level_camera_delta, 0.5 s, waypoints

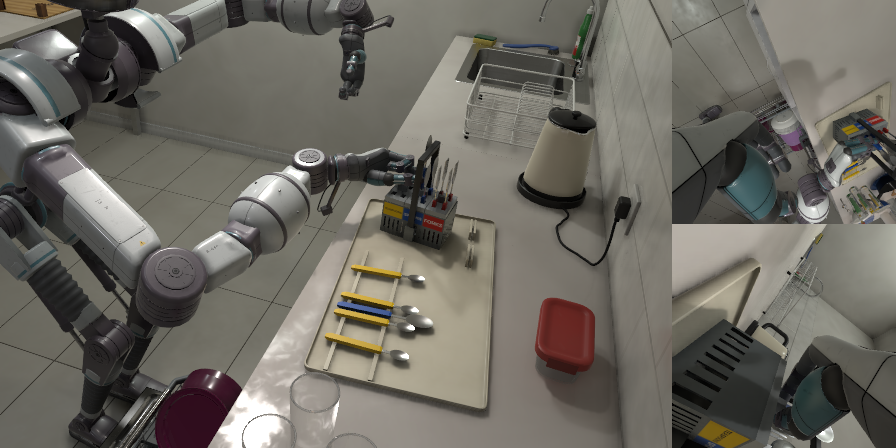R 236 665 1208, 90 -7 -44, 43 -7 90, 0, tips 21 44 153, 24 72 155, 9 56 80. L 74 560 1511, -17 0 -99, -1 -100 0, 29, tips 22 -34 153, 30 -82 155, 6 -83 154. Base. Camera 1699, 4 56 83, 100 -7 0

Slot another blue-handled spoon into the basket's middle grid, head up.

R500504501501500500500t500502500i500498500m500500500 L500500500500500500501t500500500i500501500m500500500 B500500500
